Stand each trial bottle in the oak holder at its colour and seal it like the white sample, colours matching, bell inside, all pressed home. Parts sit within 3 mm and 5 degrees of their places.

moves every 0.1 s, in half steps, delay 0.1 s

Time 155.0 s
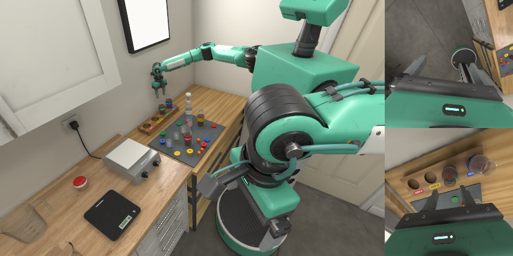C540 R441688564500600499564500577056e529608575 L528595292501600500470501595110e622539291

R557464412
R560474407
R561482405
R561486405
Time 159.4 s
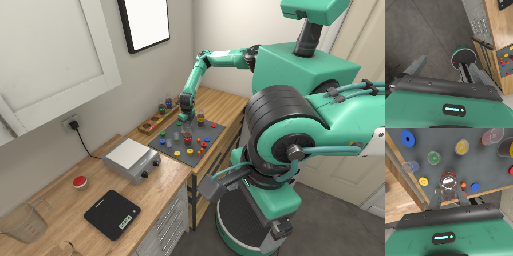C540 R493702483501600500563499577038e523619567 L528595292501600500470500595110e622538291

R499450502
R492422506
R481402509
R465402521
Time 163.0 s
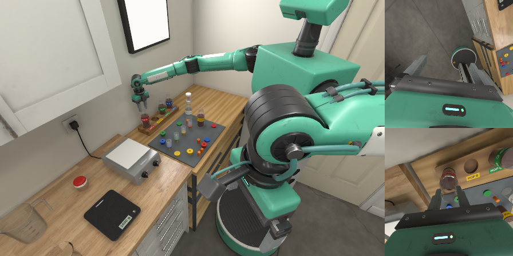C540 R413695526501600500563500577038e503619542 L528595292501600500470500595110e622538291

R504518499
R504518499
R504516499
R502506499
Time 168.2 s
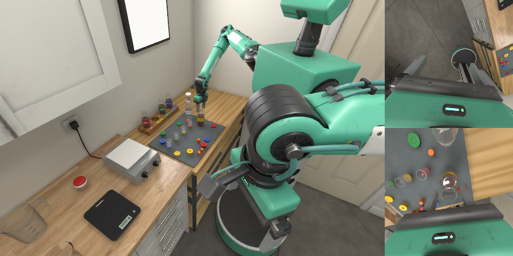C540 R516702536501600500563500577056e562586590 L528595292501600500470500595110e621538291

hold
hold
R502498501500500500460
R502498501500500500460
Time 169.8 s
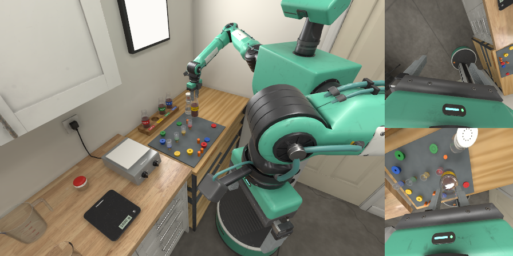C540 R502674531501600500563499577038e566583591 L528595292501600500470500595110e621538291

R405468491
R402478494
R402486501
R403496505
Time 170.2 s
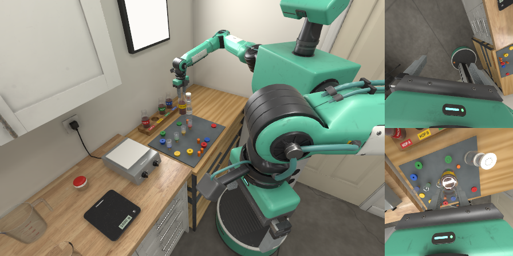C540 R480669530501600500563499577038e553592588 L528595292501600500470501595110e621538291

R401502511
R401506517
R402512522e436528463
R406518529
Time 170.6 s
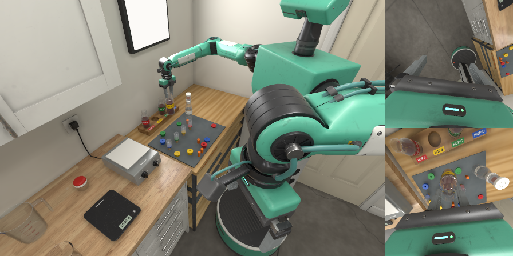C540 R458670533501600499563500577038e539601581 L528595292501600500470501595110e622538291

R407518533
R414526538
R417532541
R427540543
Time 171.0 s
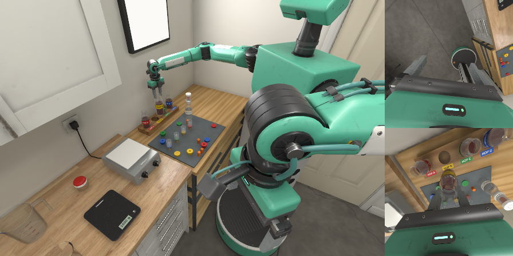C540 R438676540501600499563500578038e526607572 L528595292501600500470501595110e622538291

R441546539
R465542527
R485532516
R498516508
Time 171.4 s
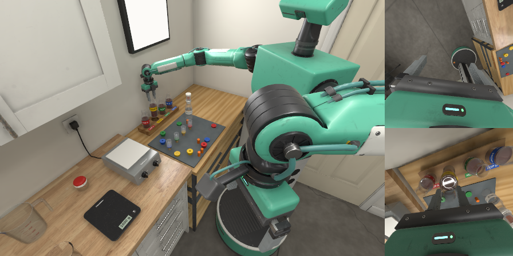C540 R426686547501600499563500578038e517613563 L527595292501600500470501595110e622538291

hold
R504496499500500500500
hold
R502498499
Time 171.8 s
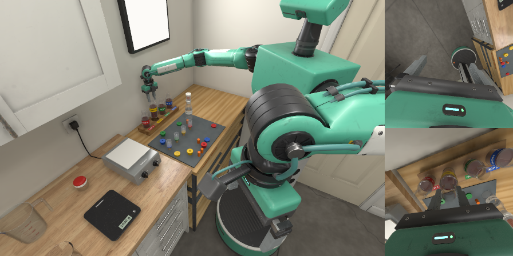C540 R426688547501600500563500577038e516614562 L528595292501600500470500595110e622538291

R502512499
R504528501
R506530502
R504524501
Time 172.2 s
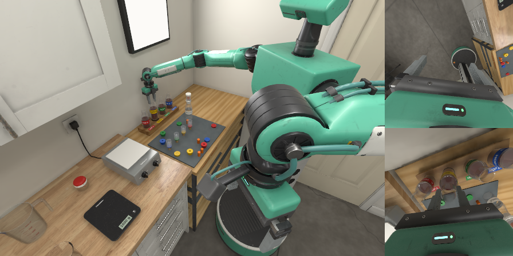C540 R426693548501600500563500577038e516615561 L528595292501600500470500595110e622538291

R502520499
R503520497
R503516497
R504514499
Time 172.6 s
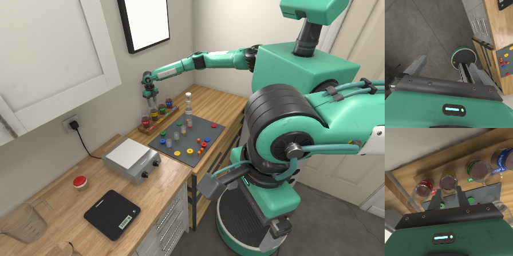C540 R426699547501600500563500577038e515618559 L528595292501600500470500595110e622538291

R504508501
hold
hold
hold
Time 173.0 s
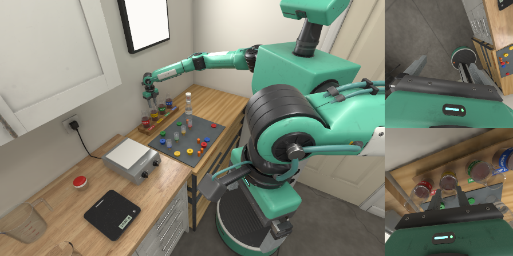C540 R426700547500600500563500577038e515619559 L528595292501600500470500595110e622538291

R502500501500500500518
hold
hold
hold
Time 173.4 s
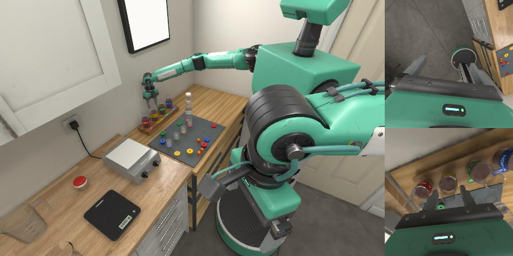C540 R426701548501600499563500577056e515619558 L528595292501600500470500595110e622538291

R504494499
R504478499
R504460495
R512456472
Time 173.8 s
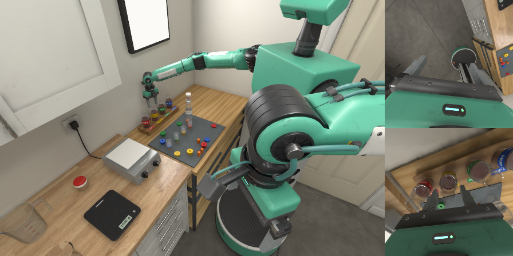C540 R426697547501600500563500578056e516617560 L528595292501600500470500595110e622538291

R522464444
R531488422
R534510412
R535524406
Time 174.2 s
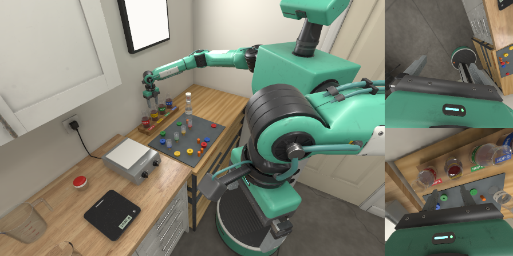C540 R431694532500600500563500577056e517616562 L528595292501600500470500595110e622538291

R535528408
R534532410
R534536410
R534538412
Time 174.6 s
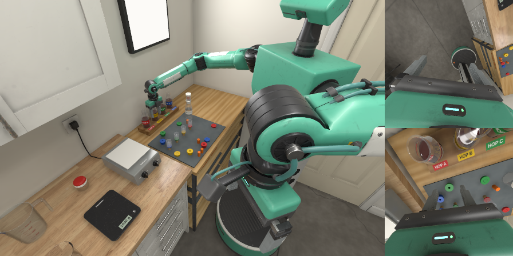C540 R438700514501600500563500577056e516619560 L528595292501600500470500595110e622538291

R534542412
R532546418
R531552422
R526560433
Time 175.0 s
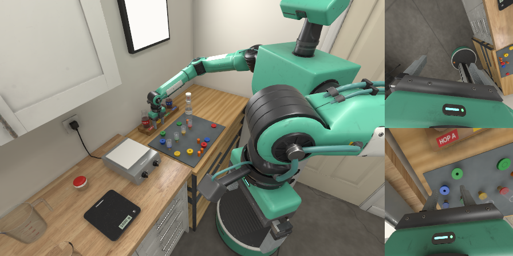C540 R445710496501600500563500577056e513625554 L528595292501600500470500595110e622538291

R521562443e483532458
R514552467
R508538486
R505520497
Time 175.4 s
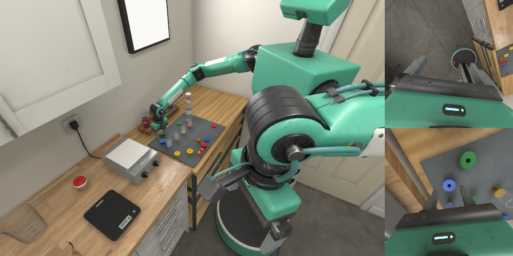C540 R448724485501600500563500577056e511633546 L528595292501600500470500595110e622538291

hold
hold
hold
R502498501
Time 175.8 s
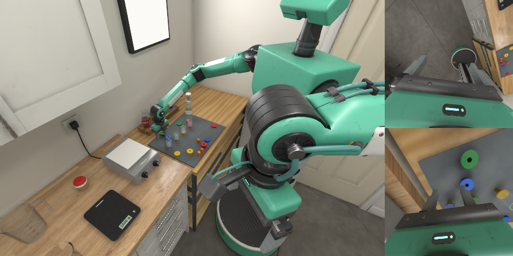C540 R448724485501600500563500577056e511633545 L528595292501600500470500595110e622538291

hold
R504496501
R505482504
R511468512
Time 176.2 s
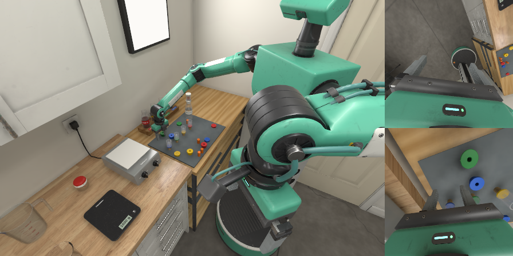C540 R449724485501600500563500577056e511633545 L528595292501600500470500595110e622538291

R530466527500502500500
R547476545
R554498551
R549518547
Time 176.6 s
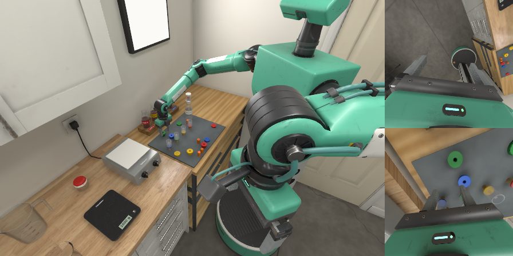C540 R455718492500600500564500577056e515629554 L528595292501600500470500595110e622538291

R533530530
R513528514
R503516503
R502504501
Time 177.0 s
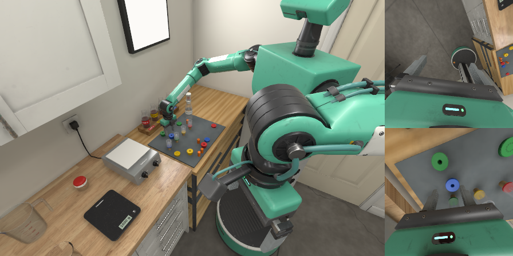C540 R461724498501600499564500577056e519629559 L528595292501600500470500595110e622538291

hold
hold
hold
hold
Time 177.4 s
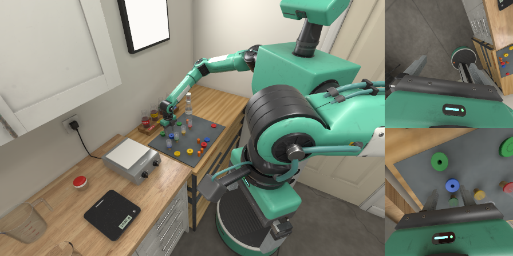C540 R461724498501600500564500577056e520629559 L528595292501600500470500595110e622538291

R508516507
R516534511
R514540508
R507532504
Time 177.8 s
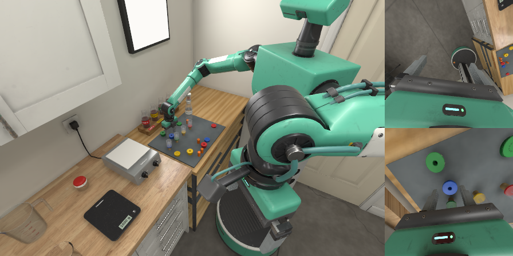C540 R463729499501600500564500577056e520630559 L528595292501600500470500595110e622538291

R502518501
R502506501
hold
hold
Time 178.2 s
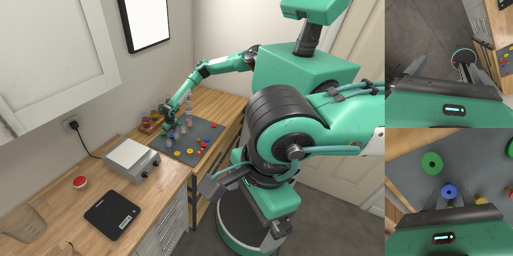C540 R463733499501600500564500577056e520632558 L528595292501600500470500595110e622538291

R502498501500500500460
R502498501500500500460
R502498501500500500460
R502498501500500500490
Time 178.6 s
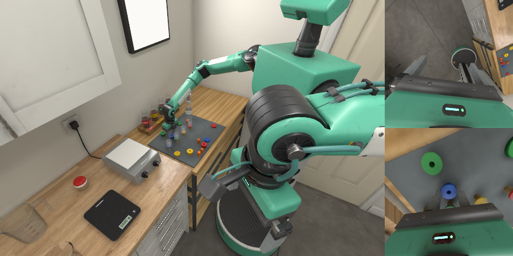C540 R463733499501600500564500577038e520632558 L528595292501600500470500595110e622538291

R502494501500500500490
R501476502499500502490
R501456511
R499438531
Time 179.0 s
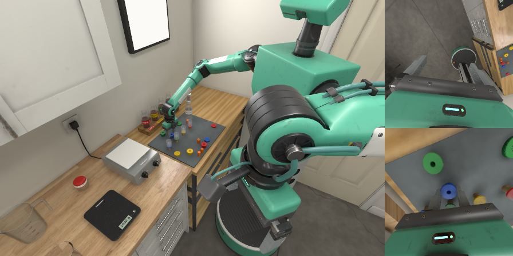C540 R463730500500600499564500577038e521631559 L528595292501600500470500595110e622538291

R495426555
R492424572
R491430581
R490434585
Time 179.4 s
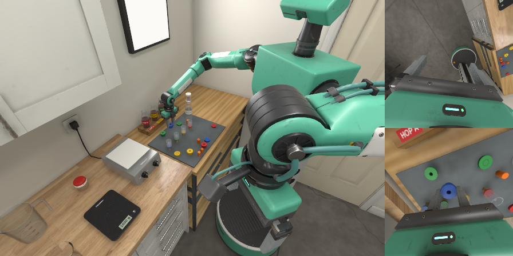C540 R461715512500600499564501577038e525622567 L528595292501600500470500595110e622538291

R489438588
R491442589
R490444591
R490444593
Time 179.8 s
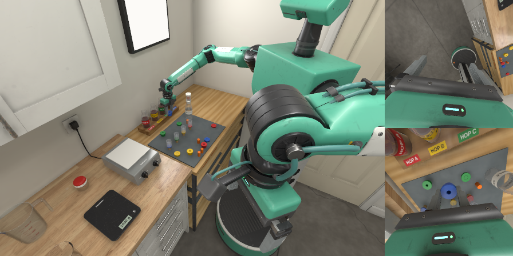C540 R459702532500600499564501577038e532612576 L528595292501600500470500595110e622538291

R490446593500498500500
R489450595
R489452597
R489454595
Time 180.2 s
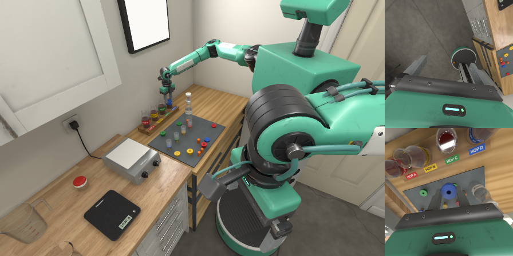C540 R456691552500600499563501577038e539605581 L528595292501600500470500595110e622538291

R491456595
R490458599
R490464601
R489478597
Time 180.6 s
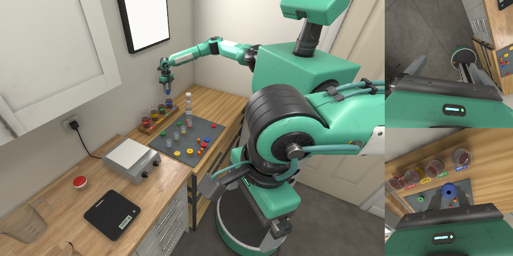C540 R453682574500600499563501577038e542601583 L528595292501600500470500595110e622538291

R491490589
R495510559
R497522530
R501516513
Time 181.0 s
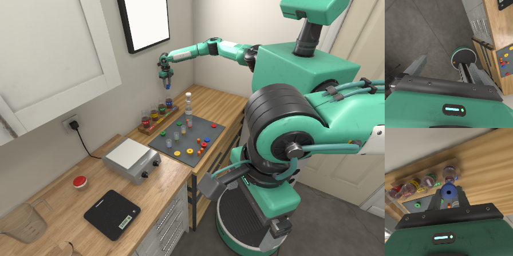C540 R450682590500600499563501577038e541602582 L528595292501600500470500595110e622538291

R503504503
hold
hold
hold
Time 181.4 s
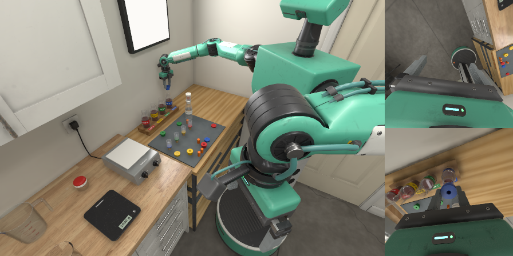C540 R450683591500600499563500577038e540604582 L528595292501600500470500595110e622538291

hold
R501496496
hold
hold
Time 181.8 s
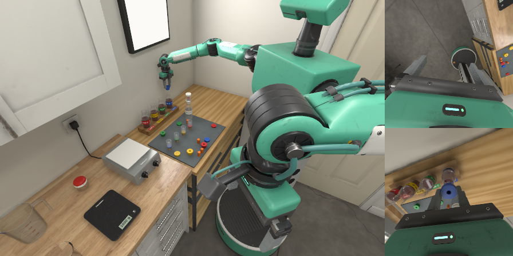C540 R450683591500600499563500577038e540604582 L528595292501600500470500595110e622538291

hold
R502514499
R502530499e486508492
R502532499
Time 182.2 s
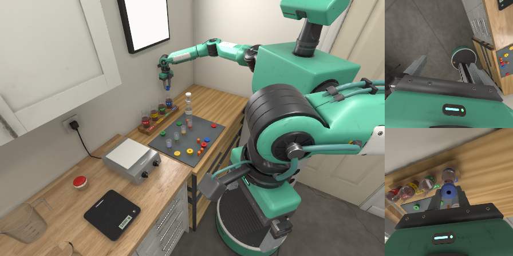C540 R450687591500600499563500578038e539604581 L528595292501600500470500595110e622538291

R502524501
R504522499
R504518499
R502518499
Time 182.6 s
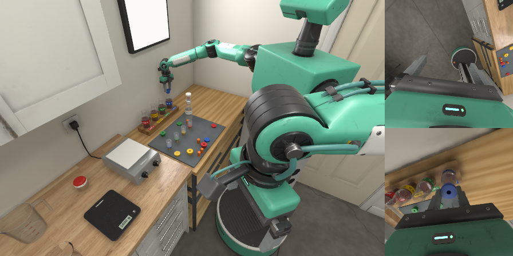C540 R450692591500600499563500577038e538606580 L528595292501600500470501595110e622538291

R502518499
R502518499
R502518499
R502520499
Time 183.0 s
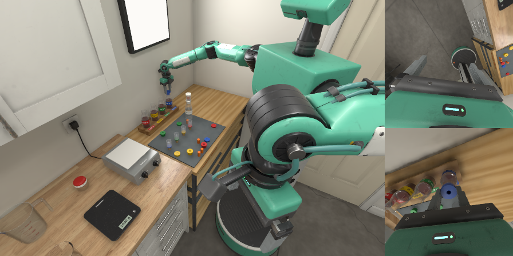C540 R450695591500600499563500577038e537607579 L528595292501600500470500595110e622538291

R502518501
R502508501
R502498501
R502488501
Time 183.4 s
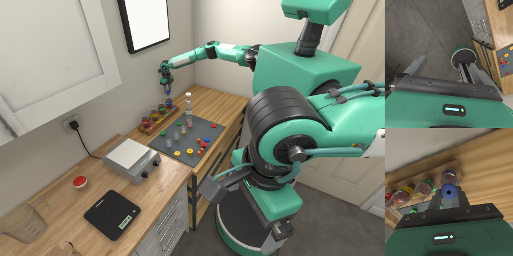C540 R450695591500600499563500577038e537607579 L528595292501600500470500595110e621538291

R502478499500500500500
R504476499
R505484497
hold
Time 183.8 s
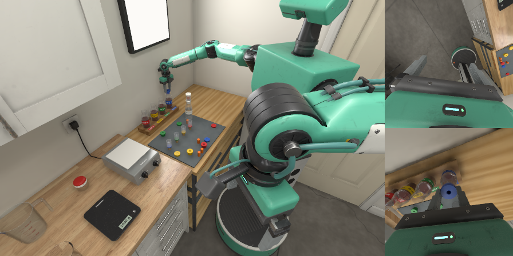C540 R450692591501600499563500577038e538606580 L528595292501600500470501595110e622538291

hold
R502494499
R502492499
hold
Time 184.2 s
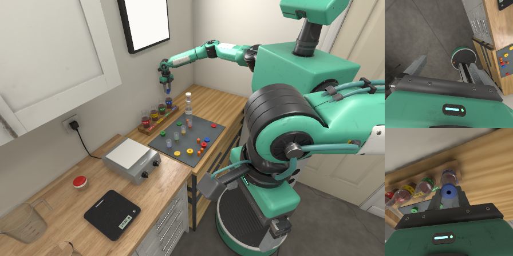C540 R450692591501600499563500577038e538606580 L528595292501600500470501595110e622538291

hold
hold
hold
R502506499
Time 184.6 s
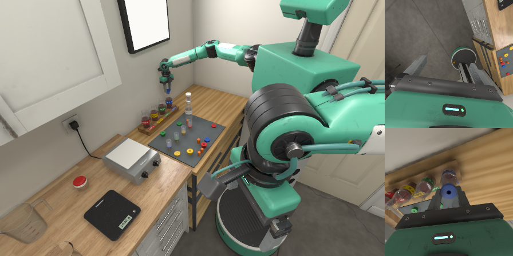C540 R450692591501600499563500577038e538606580 L528595292501600500470501595110e622538291

R505514497
R505510497
R502500499
hold
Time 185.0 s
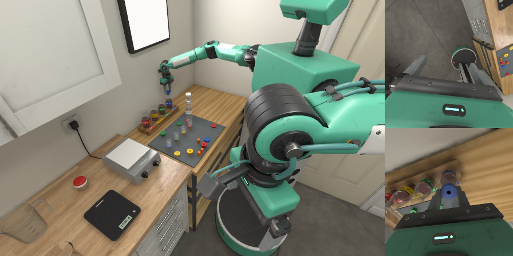C540 R450695591501600499563500577038e537607580 L528595292501600500470501595110e622538291

R502498499
hold
hold
R502500501500500500518
